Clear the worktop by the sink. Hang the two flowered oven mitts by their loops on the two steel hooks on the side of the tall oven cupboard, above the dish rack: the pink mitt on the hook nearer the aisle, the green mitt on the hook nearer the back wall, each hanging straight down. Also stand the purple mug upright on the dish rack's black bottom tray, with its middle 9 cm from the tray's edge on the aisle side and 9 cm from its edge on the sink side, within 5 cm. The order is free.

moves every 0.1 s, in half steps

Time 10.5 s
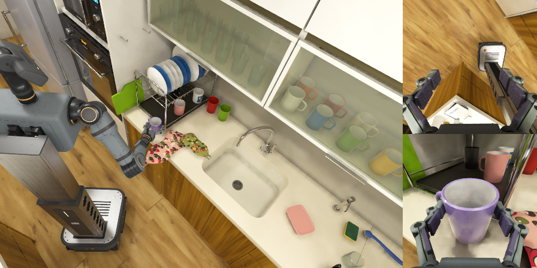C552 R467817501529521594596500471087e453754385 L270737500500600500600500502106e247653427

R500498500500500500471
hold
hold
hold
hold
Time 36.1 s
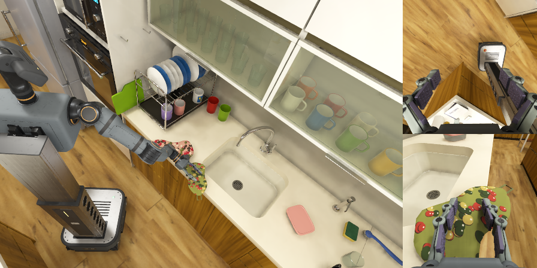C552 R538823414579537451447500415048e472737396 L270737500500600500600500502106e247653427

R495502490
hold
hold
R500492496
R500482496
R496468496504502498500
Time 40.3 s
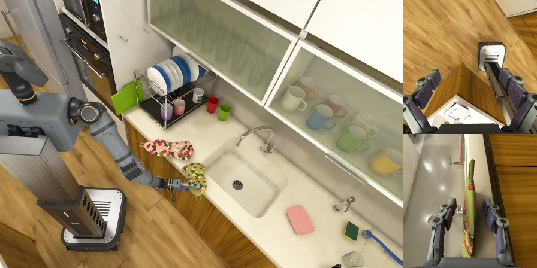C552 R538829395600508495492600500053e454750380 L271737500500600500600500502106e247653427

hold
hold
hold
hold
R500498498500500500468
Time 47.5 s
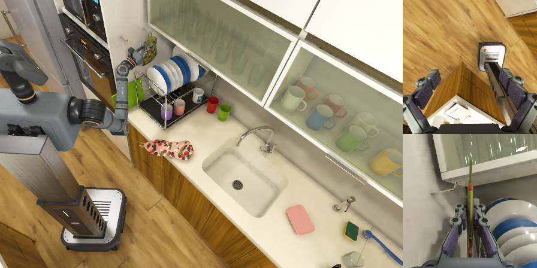C552 R452705564557462573582518446008e423769452 L270737500500600500600500502106e247653427

R513510535481504485500
R512510531483504487500
R510506525487502491500
R505502516491500493500
R503500508496500496500
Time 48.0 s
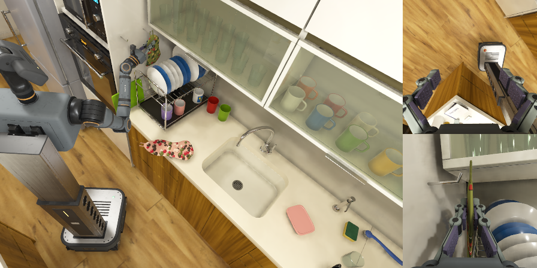C552 R454707570555466576582506443008e425766455 L270737500500600500600500502106e246653427

hold
R502498498
hold
hold
hold
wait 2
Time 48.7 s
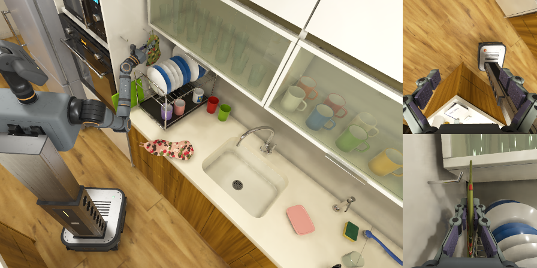C552 R454707570555466576582506443008e425766456 L270737500500600500600500502106e246653427

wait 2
R502498498
R500498502498500500500
R496500506
R495500508
R493502509
R491502509498498498500
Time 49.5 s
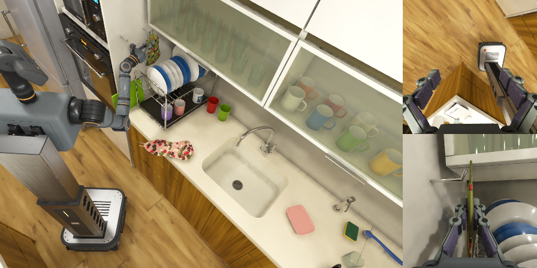C552 R453708572556467576582505443008e424766457 L270737500500600500600500502106e247653427

R491504507
R491504507498498498500
R492504507498496498500
R492504507498496496500
R492504507498494496500
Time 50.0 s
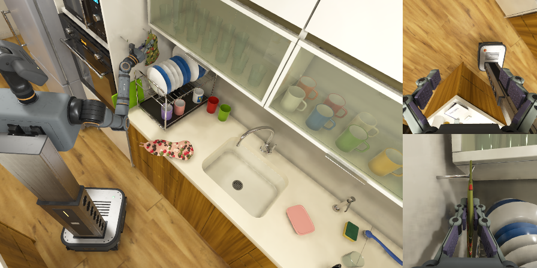C552 R451709574553467578583503444008e422766458 L270737500500600500600500502106e246653427

R492506507
R492508505498494498500
R490508505498494498500
R490508505498494498500
R494508502
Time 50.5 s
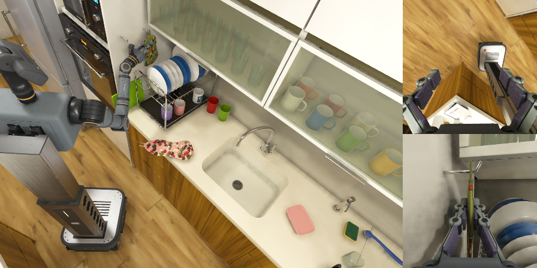C552 R449711576550467580585501447008e422766457 L270737500500600500600500502106e246653427

R496512502500496498500
R498512500
R500514500500496498500
R500512498
R502498496500500500500
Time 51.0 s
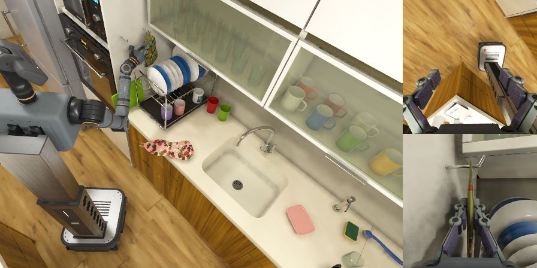C552 R449713577548467581586500449008e423766456 L270737500500600500600500502106e246653427

hold
hold
hold
hold
hold
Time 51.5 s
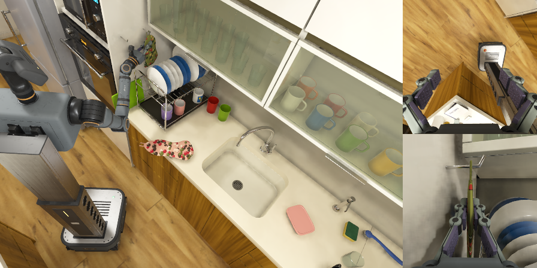C552 R449713576548467581586500449008e423766456 L270737500500600500600500502106e247653427

R502498498500500502521
hold
hold
R502498498500500500500
hold
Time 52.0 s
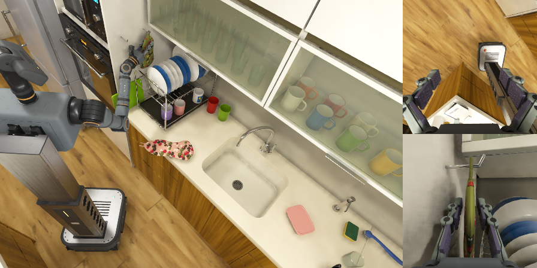C552 R449713577548467581586500449029e422766457 L270737500500600500600500502106e247653427

hold
hold
R499498490500498500500
R495500482500496500500
R485502467500492500500
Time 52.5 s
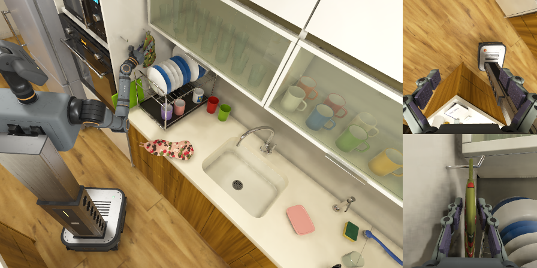C552 R448713575547467582587500450029e423767456 L270737500500600500600500502106e247653427

R478504454500488500500
R467508436498492498500
R458512421496500496500
R452522403493508491500
R453532387492514481500
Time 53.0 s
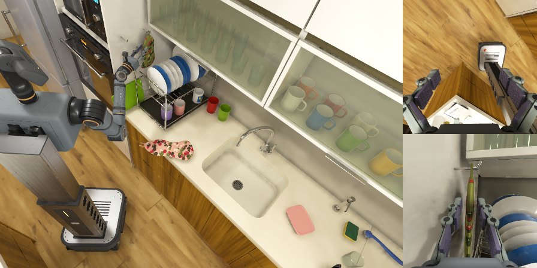C552 R440716562545469584587496452029e420772445 L271737500500600500600500502106e247653427

R460544377492514471500
R468554370489514463508
R480564371485512461500
R490572372483512459520
R500582378479512462500
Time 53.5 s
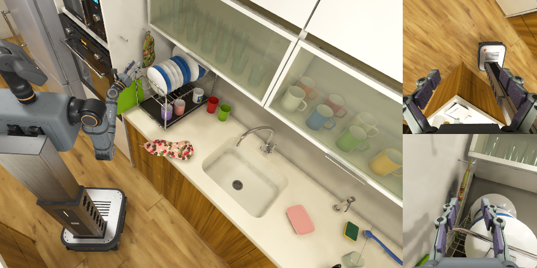C552 R434726539544466583580473446044e410778417 L270737500500600500600500502106e247653427

R507590383475512462500
R513596389473514464500
R518598392471514464500
R522602396471514464500
R524602396471514464500
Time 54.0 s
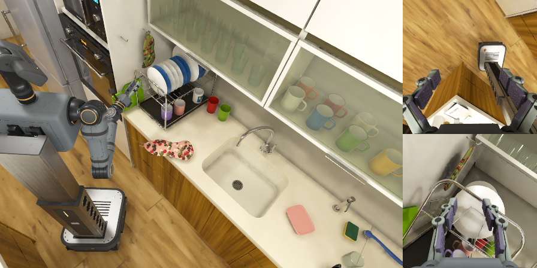C552 R436747515544472585563442449049e415770387 L270737500500600500600500502106e247653427

R526604398473514466500
R526606398473514466500
R528606397475514466500
R528606397475514466500
R528604395475512468500
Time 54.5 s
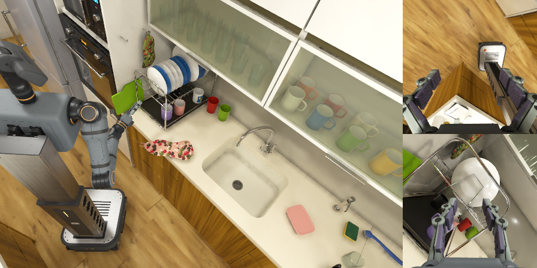C552 R441768495545477586543421457049e423758370 L270737500500600500600500502106e247653427

R528604395475512468500
R528602393475510468500
R530602393475510468500
R530602393476510470500
R532602393476510470500
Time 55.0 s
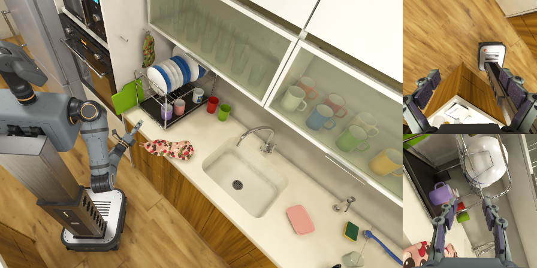C552 R446789474547483587522407470049e425749362 L270737500500600500600500502106e247653427

R532602393476508470500
R532600391476508472500
R532600393474506474500
R532598397472504476500
R529582413472502480500
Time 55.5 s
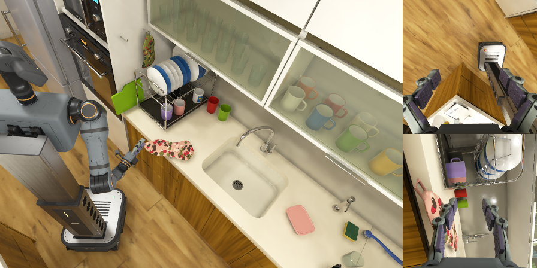C552 R451807455548488587504401484049e426746360 L270737500500600500600500502106e247653427

R523564434477502486500
R515538461
R507520481492502497500
R504506494
R502502498498500500500
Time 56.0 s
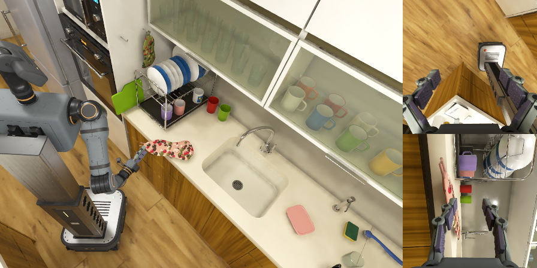C552 R454815446548495588498400495049e426746360 L270737500500600500600500502106e247653427

hold
hold
R502510504496500502500
R505524510494502504500
R510546519489504507500
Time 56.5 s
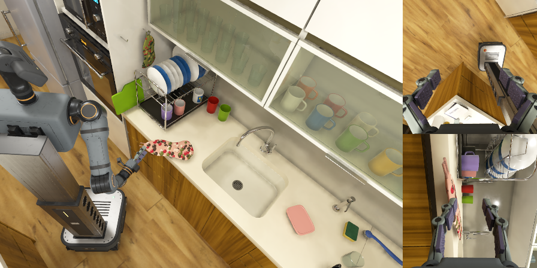C552 R455818447548497588499400497049e426746360 L270737500500600500600500502106e247653427

R514560527485506507500
R521560540487506507500
R528550550490504505500
R533534558
R533518558
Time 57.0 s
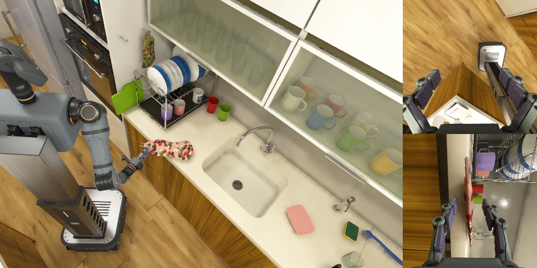C552 R460828456550504586502400504049e427754367 L270737500500600500600500502106e247653427

R528508548
R521502536
R514500521
hold
hold
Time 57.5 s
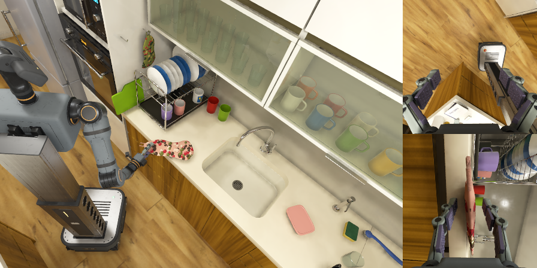C552 R463829462551505586503400504049e431757371 L270737500500600500600500502106e247653427

R500500498500500500460
R500500498500500500460
R500500498500500500460
R502498498500500500460
R502498498500500500463
hold
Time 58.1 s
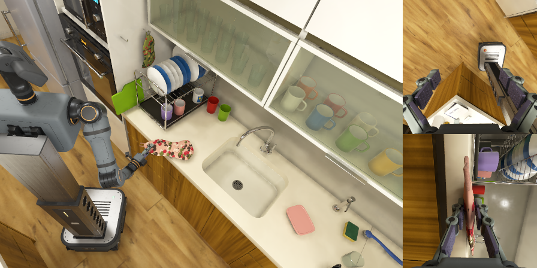C552 R463828462551505586502400504015e431756371 L270737500500600500600500502106e247653427

hold
hold
R500498500
R500490500
R502480500
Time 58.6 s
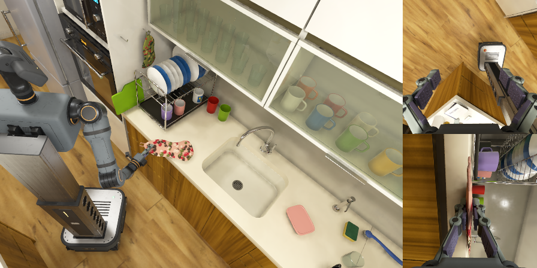C552 R463828462551505586502400504009e431756371 L270737500500600500600500502106e247653427

R504462500
R504448502
R504448502
R502458502
R500474500
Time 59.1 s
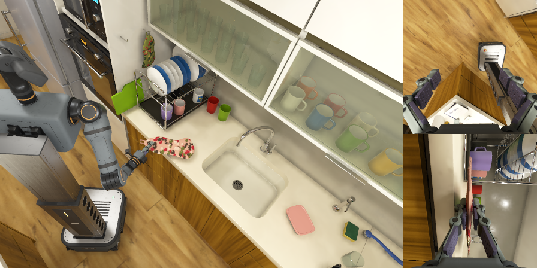C552 R464820463550506586503400505008e435751367 L270737500500600500600500502106e247653427

hold
R500494500500500500500
hold
hold
hold
R500492500504502500500
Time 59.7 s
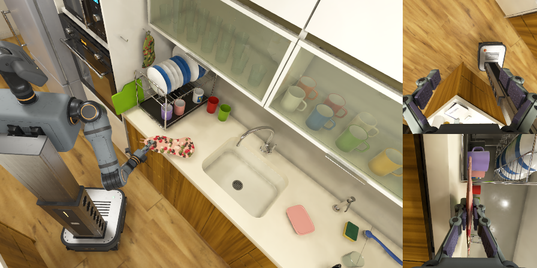C552 R464819463550506586503400505008e436750366 L270737500500600500600500502106e247653427

R500480504510506501500
R501462512520514502500
R501446518531522506500
R502434524537526507500
R502428526541528509500
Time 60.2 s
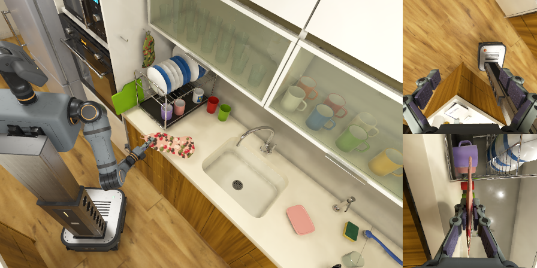C552 R464813465557498582505400493008e432752367 L270737500500600500600500502106e247653427

R504426530541528509500
R504426528543530509500
R504426528543530509500
R502426528543530509500
R502426526541530509500
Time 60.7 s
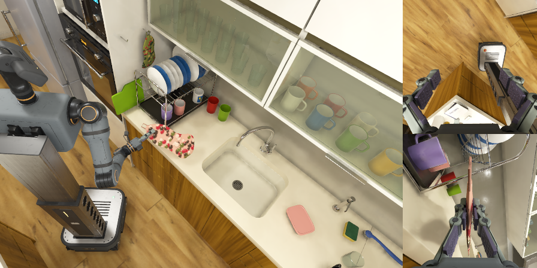C552 R465797472575479563507408461008e425759372 L270737500500600500600500502106e247653427

R502424526541530509500
R502424524541530509500
R502424524543530511500
R500426524543528509500
R500426524543528511500
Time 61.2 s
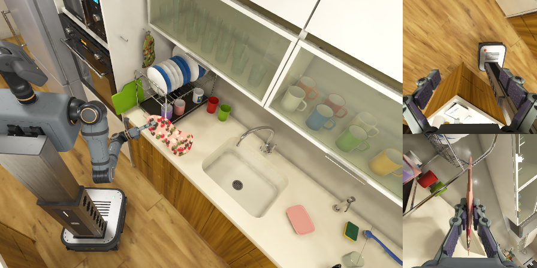C552 R465782477587470538502424435008e418767381 L270737500500600500600500502106e247653427

R500426524543528509500
R500424524543528511500
R500424522541528511500
R498424522541528511500
R496424522541528511500
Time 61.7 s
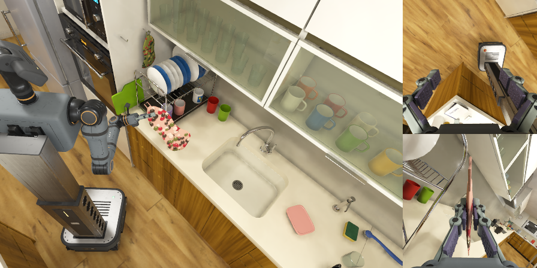C552 R465767482595469510491446417008e413774396 L270737500500600500600500502106e247653427

R496424522543528513500
R494424525543528513500
R492424525541528513500
R490424525541528513500
R488422523541526513500
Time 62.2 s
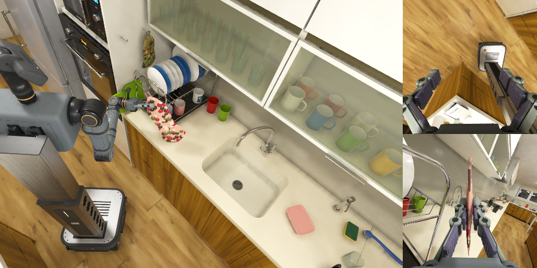C552 R463754487596477485479468408008e409778417 L270737500500600500600500502106e247653427

R484422523543526515500
R480422524543524515500
R476424524541522515500
R472428524539518515500
R475440518531512514500
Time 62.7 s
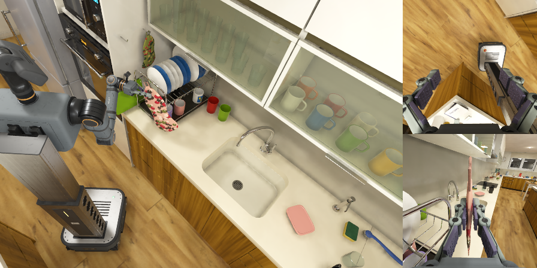C552 R459737493593497463463495407008e406774441 L270737500500600500600500502106e247653427

R481454512523506510500
R490472505512502505500
hold
hold
R502500498502500500500
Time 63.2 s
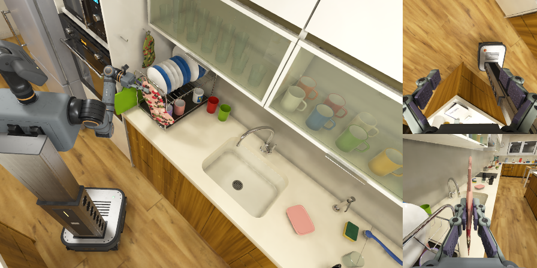C552 R456731495592505460460503408008e403771448 L270737500500600500600500501106e247653427

R502500498
hold
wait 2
L502500496
L502502496
Re501506508 L502506496e504506504
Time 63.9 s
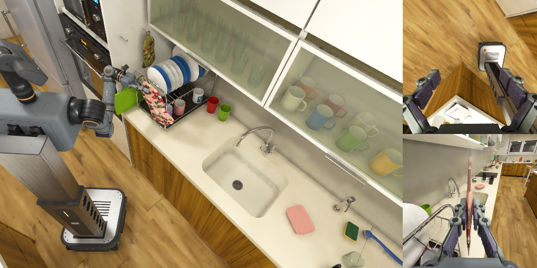C552 R456731495592505461460504408008e403771448 L270737500500600500600500502106e247653427

R502498498 L502510496e504510504
L502514498e504514504
Re499512514 L500516498e504516504
Re499514514 L500518498e504518504
Re499516516 L502522496e502522504
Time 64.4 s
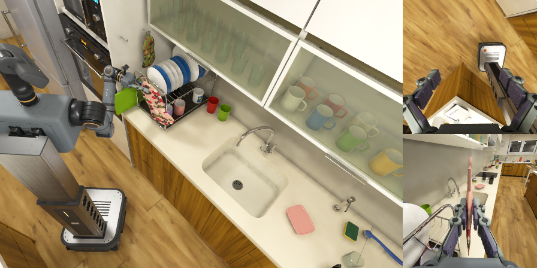C552 R456731495592505460460504408008e403773450 L270741500500600500600500502106e247657427

Re499518518 L502524496e502524502
Re500520520 L502528496e502528504
Re498522522 L502530496e504530504
R502496498e500524524 L502534496e504534504
Re498526524 L502536496e504536504
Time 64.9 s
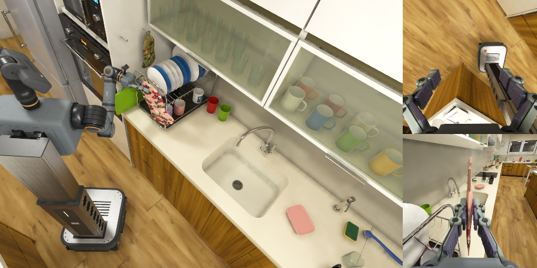C552 R456731495592506460460504408008e403778454 L270747500500600500600500502106e247663427

Re498528526 L500540498e502538504
Re498528528 L500542498e502542504
Re498530528 L500544498e502544504
Re498530530 L502546496e504546504
Re499530532 L502548496e504548504
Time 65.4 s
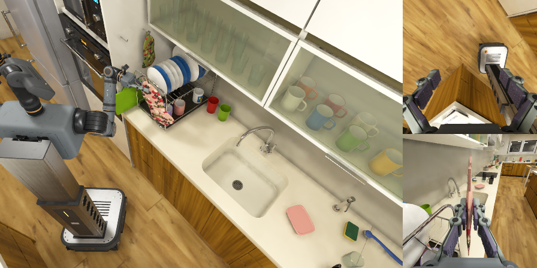C552 R456731495592506460460504408008e402784459 L270755500500600500600500502106e247672427

Re499530534 L502550496e504550504
Re501530534 L502552496e504552504
Re501530534 L502554496e502552504
Re501528534 L502556496e502554504
Re501526534 L500556498e502554504
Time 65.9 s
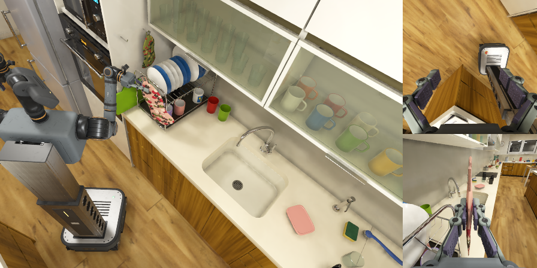C552 R456731495592506460460504408008e402790466 L270767500500600500600500502106e247683427

Re501526534 L500558498e502556506
Re501524534 L500558498e502556506
Re501524534 L502560496e500556506
Re501522534 L502562496e500556506
Re501520532 L502560496e500556506
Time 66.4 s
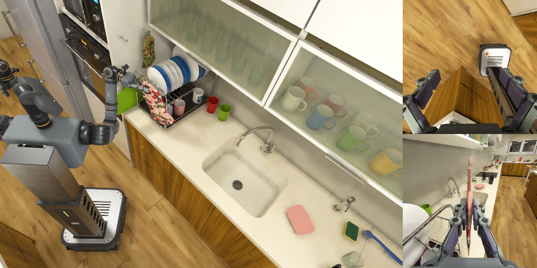C552 R456731495592506460460504408008e403795472 L270779500500600500600500502106e246694427

Re501520532 L502556496e502554504
Re503518532 L502554498e502554504
Re503518532 L502554498e504554504
Re503518532 L500554498e504554504
Re502516530 L500554496e504556504
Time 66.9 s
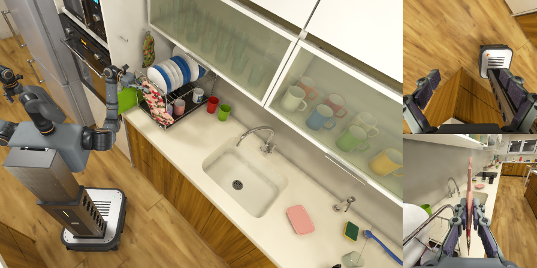C552 R456731495592506460460504408008e403799479 L270791500500600500600500502106e246706427

Re502516528 L500554496e502554504
Re502514526 L502552496e502552504
Re502512524 L502554496e502550504
Re502512524 L502552498e504550504
Re502512524 L502554498e504552504
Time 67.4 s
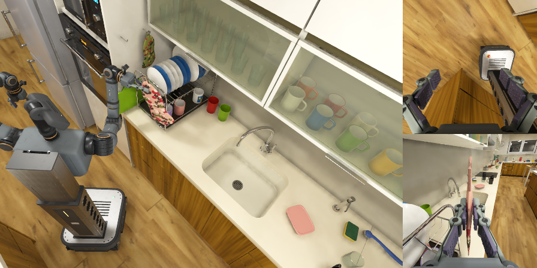C552 R456731495592506460460504408008e403801484 L270802500500600500600500502106e246717427

Re502512524 L500554498e504554504
Re502510522 L500554498e502556504
Re504510520 L500554496e502554504
Re503508518 L502554496e502552504
Re503508516 L502552496e504550504
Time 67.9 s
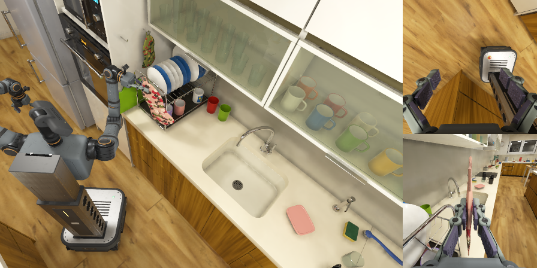C552 R456731495592506460460504408008e404803489 L270813500500600500600500502106e246729427

Re501508516 L502550498e504550504
R502500498e503508514 L500548498e506550502
Re503508514 L500546498e506550502
Re503506512 L500544496e508548499
Re503506510 L502542496e506544502
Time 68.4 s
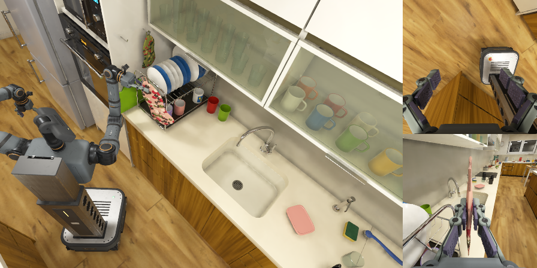C552 R456731495592506460460504408008e404804492 L270823500500600500600500502106e246739427

R502500496e503504508 L502538496e504540502
Re502504506 L502536498e504536504
Re502504504 L500534498e502532504
Re502504504 L500530498e502530504
Re502502502 L500528498e502526504
